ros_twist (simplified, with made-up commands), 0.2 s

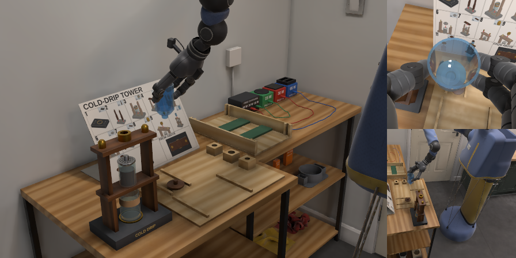R 762 74 1123, 64 6 -77, 9 -100 0, 50, tips 0 -36 176, 15 37 178, -15 36 178. Camera -163 981 1560, 62 -68 -39, -75 -66 -2

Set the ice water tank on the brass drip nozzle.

twist: {linear: {x: -0.045, y: 0.208, z: 0.087}, angular: {x: -0.02, y: 0.00, z: 0.31}}
gripper: {position: 0.035}
thumb: {thumb_x: 0.000, thumb_y: 0.000, thumb_z: 0.000}
index: {index_x: 0.000, index_y: 0.000, index_z: 0.000}
middle: {middle_x: 0.000, middle_y: 0.000, middle_z: 0.000}
